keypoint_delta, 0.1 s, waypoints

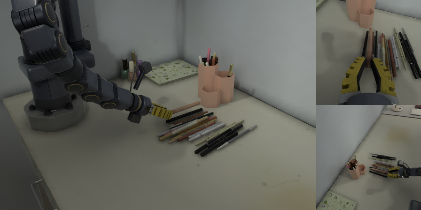R -4 453 806, 71 53 46, 57 -7 -82, 9. Camera 501, -2 47 88, 100 4 0

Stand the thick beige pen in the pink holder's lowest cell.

R524462499485521494488507514
